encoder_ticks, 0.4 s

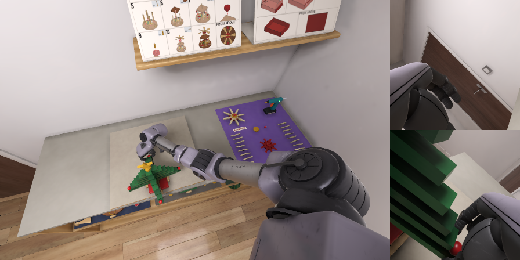R joints 34 4 48 37 -64 -66, 601 -228 99, 0 0 -100, 60 80 -1, 15, tips 15 22 125, 21 58 124, 5 45 62, -12 43 56, -28 40 51. L joints -14 9 135 0 -40 0, 477 294 394, 68 8 -72, -73 12 -67, 42, tips 15 -18 124, 23 -76 125, 5 -75 125, -13 -76 122, -34 -76 109. Torso joints 695. Base. Head -60 58. Camera 194 -61 944, 27 -47 -84, -87 -50 0
2435,2098,2598,2471,1318,1298,15,15,22,125,21,58,124,5,45,62,-12,43,56,-28,40,51,1886,2146,3581,2047,1588,2050,42,15,-18,124,23,-76,125,5,-75,125,-13,-76,122,-34,-76,109,695,0,0,2048,1363,2704

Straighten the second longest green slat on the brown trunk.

2406,2100,2643,2462,1331,1341,0,15,41,120,21,56,124,5,45,63,-12,43,55,-28,40,51,1887,2148,3581,2046,1588,2051,42,15,-18,124,23,-75,125,5,-75,125,-14,-76,122,-34,-76,109,695,0,0,2048,1363,2704
